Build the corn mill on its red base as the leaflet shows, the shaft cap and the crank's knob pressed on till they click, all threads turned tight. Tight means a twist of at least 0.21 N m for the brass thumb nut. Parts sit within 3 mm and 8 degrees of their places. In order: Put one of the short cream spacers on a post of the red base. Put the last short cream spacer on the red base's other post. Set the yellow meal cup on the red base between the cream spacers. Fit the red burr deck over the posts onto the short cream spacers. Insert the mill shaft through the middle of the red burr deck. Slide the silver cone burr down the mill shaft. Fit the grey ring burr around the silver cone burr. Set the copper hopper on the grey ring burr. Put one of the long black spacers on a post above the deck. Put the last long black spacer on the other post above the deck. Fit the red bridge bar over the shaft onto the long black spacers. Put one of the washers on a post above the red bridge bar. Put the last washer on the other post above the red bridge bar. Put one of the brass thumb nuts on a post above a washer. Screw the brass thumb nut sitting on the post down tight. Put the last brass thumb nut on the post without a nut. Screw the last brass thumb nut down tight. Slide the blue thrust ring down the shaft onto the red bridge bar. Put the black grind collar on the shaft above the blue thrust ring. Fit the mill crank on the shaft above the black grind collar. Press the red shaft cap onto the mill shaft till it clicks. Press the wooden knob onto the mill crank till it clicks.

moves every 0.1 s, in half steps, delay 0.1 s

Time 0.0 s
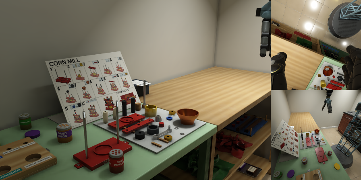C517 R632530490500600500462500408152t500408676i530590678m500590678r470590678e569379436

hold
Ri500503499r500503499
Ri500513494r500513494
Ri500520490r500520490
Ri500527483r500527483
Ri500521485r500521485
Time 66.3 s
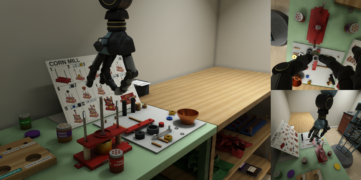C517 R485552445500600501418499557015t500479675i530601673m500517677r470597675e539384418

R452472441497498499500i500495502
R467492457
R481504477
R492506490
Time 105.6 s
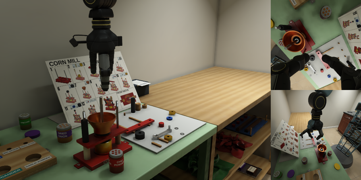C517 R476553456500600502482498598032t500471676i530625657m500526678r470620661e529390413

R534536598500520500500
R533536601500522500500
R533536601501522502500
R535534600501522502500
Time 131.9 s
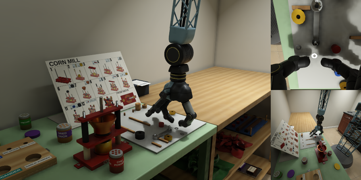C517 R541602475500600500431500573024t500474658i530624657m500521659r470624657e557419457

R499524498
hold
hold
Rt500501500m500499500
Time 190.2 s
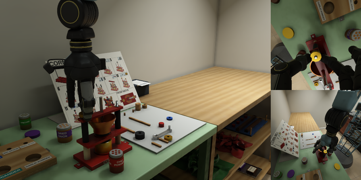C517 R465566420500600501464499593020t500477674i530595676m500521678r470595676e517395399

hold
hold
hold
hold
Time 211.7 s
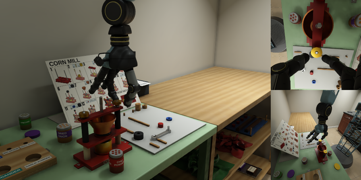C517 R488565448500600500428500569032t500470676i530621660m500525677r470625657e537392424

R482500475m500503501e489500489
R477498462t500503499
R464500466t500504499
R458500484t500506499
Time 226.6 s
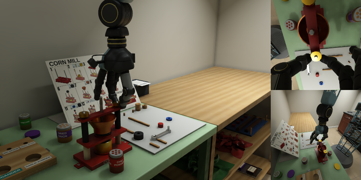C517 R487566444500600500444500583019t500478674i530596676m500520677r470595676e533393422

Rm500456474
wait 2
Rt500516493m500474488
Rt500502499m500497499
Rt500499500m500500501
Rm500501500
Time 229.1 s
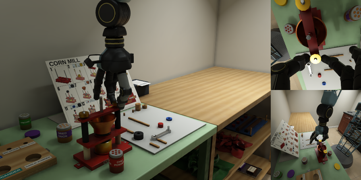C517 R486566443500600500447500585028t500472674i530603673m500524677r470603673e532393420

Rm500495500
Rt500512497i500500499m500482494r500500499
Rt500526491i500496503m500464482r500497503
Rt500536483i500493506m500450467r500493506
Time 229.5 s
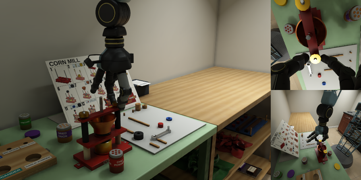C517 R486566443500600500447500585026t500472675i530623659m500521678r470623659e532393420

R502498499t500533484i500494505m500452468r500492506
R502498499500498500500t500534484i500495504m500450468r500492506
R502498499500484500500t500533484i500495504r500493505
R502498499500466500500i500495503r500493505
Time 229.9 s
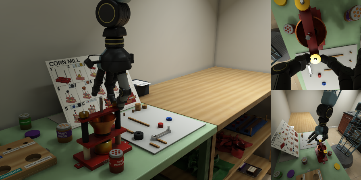C517 R486566443500600500447500585021t500475674i530613666m500519677r470613666e532393420

R502498499498454501500r500494504
R502498499498450501500
R502498499500450500500e521504528
R502498499500450500500i500505497m500451469r500499501
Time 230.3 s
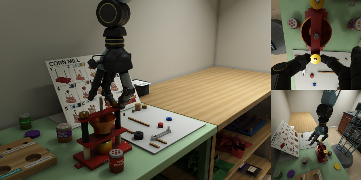C517 R486566443500600500427500568021t500475674i530603673m500520677r470606671e534394423

R502498499500452500500
R502498499499454498500
R502498499499468498500t500532485r500502499
hold
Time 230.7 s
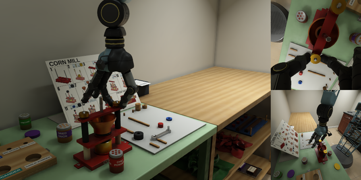C517 R486566443500600500409500540021t500476674i530607671m500520677r470605672e538394427

hold
Rt500526489m500459478
Rt500510497m500483494r500501500
Rt500499500m500499500
Rm500500499
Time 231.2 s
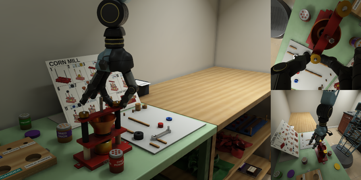C517 R486566443500600500406500535022t500475675i530608670m500520677r470606671e538395428

Rt500499500m500500499r500500501
Rr500498502
Rt500498500m500501500r500499501
Rt500497500
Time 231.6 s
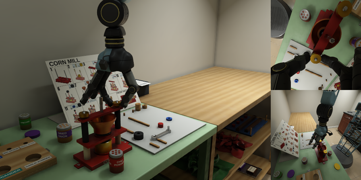C517 R486566443500600500406500535026t500474675i530608670m500523678r470605672e538395428

hold
R500498500t500500499
Rt500502499m500499499
Rt500502500
Rm500499500
R500500500500512500500
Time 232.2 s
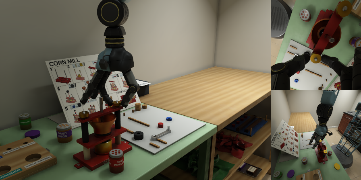C517 R486566443500600500406500535028t500473674i530608670m500524677r470605672e538395428

R500500500500526500500
R500500500500540500500
R500498500500548500500
R499498498500544500500
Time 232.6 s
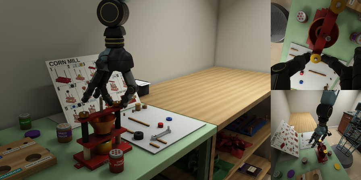C517 R486566443500600500413500549027t500473675i530608670m500524678r470605672e537394427

R500498500500536500500
R499500498500520500500
Rt500501500
hold
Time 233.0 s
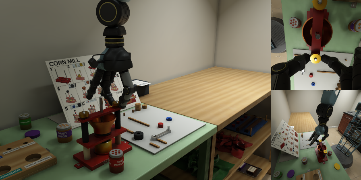C517 R486565443500600500428500569028t500473675i530608670m500524678r470605672e535393424

Rt500501499
hold
Rt500502499
hold
Rm500499499
hold
R507498506
R518500519
R530500519
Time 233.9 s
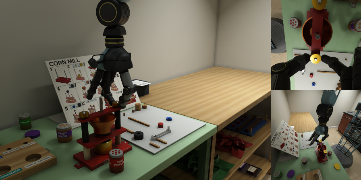C517 R486565443500600500428500569027t500473674i530608670m500524677r470605672e535393424

R537500497t500501500i500501499m500499500r500503498
R524498478t500498501i500508494m500503501r500511492
R497498480t500497501i500507495m500504501r500510493
R477500483500500500500t500497501
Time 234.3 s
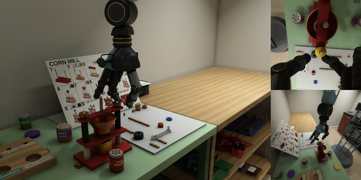C517 R492565444500600500428500569031t500474674i530608670m500528678r470606671e537391424

R466502477i500506496
R473500467500500500500i500506495m500495499r500506495
R485500461i500506495m500493498r500506495
R482500481m500491498
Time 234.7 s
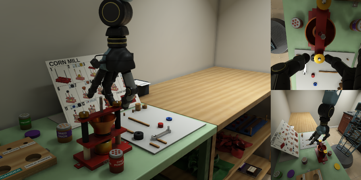C517 R487565440500600500428500570038t500472675i530616665m500533679r470613667e534392422

R457500522m500489498
R451500546m500490498
R481500535i500502498m500499500r500509493
R520500518t500501500i500503498m500503501
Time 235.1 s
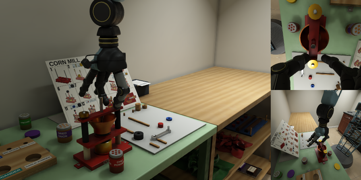C517 R480565442500600500428500569031t500470676i530620661m500524677r470613667e532395422

R535498525t500505500m500504501
R528500536
R516502543t500507499
R517502523t500509498r500501499
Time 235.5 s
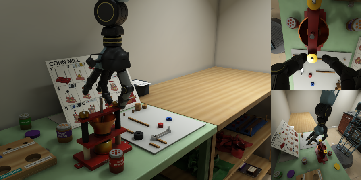C517 R485565446500600500428500570038t500465677i530623659m500526678r470621660e535394424

R539500479t500510498
R544498452t500509498
R517498460t500502499r500502498
R482498479t500498500i500501499r500504496e490502491
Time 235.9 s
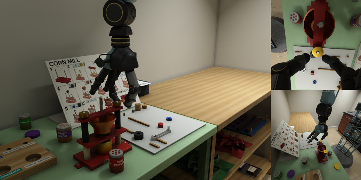C517 R491566444500600500428500570030t500473675i530623659m500527678r470620661e537392424

R467502480t500496501
R474500469m500495499r500505496
R485500461m500494499
R488500473m500492498r500503497
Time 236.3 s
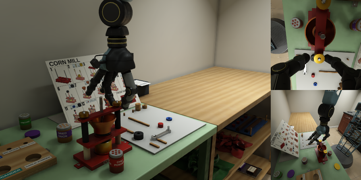C517 R487565440500600500428500570038t500471676i530623658m500532679r470621661e534392422

R482500503m500491498
R482500526m500491498
R501500536
R515500529m500501500
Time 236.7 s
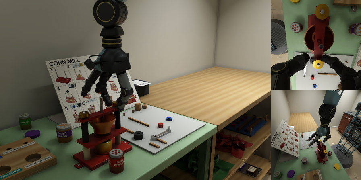C517 R484565439500600500428500569031t500471676i530624658m500525677r470623658e533393421

R516500515i500501499m500503501r500501499
hold
Rm500502501
hold
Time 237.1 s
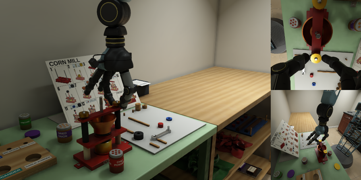C517 R486565443500600500428500569032t500471676i530624657m500526678r470624657e535393423

Rm500501500
hold
hold
R498498501
R497498499
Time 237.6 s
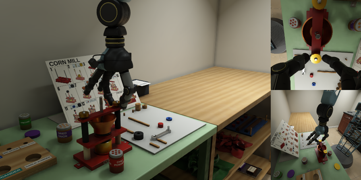C517 R486566443500600500428500569033t500471676i530625657m500527678r470624657e535393423

R489498489
R480500475
R494502466
R517502466
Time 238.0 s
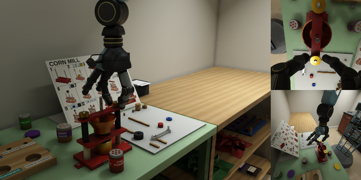C517 R484565441500600500428500570033t500471676i530625657m500527678r470624657e534393422

R526500488
R514498516
R514500531m500495499
R523500534m500494499
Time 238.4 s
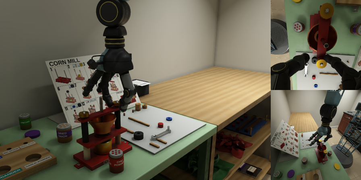C517 R486565438500600500428500569038t500471676i530625657m500532679r470624657e533392420

R534500523m500493498
R535500513m500492498
R500500530m500491498
R461500551m500490498
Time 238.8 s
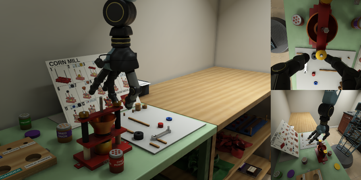C517 R491565443500600500428500569038t500471676i530625657m500532679r470624657e537392424

R454500536m500494499
R475500496m500501500
R482498468m500504501
R473500461t500503499
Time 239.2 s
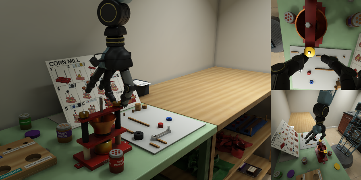C517 R486566449501600500428501569033t500468677i530625657m500524677r470625657e536395426

R460502474t500505499
R463500486
R498498473t500508498
R539498456t500510498
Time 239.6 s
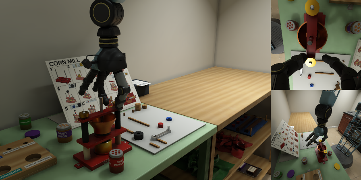C517 R480566443501600500428501569039t500465677i530625657m500527678r470625657e532395422

R548498469
R529498502t500501500e515494512
R517502530t500498500m500497499
R524502536m500494498
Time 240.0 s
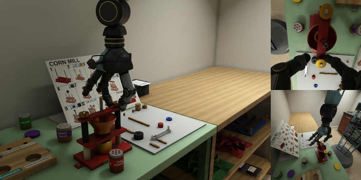C517 R486565438499600500428499569036t500473675i530625657m500532679r470625657e533392420

R534500522
R534498506m500493498
R526500501m500492498
Rm500489498
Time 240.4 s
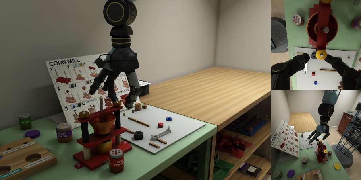C517 R491565443500600500428500569040t500471675i530625657m500534679r470625657e537391424

Rm500490498
Rm500489498
Rm500488497
R489500511m500488497
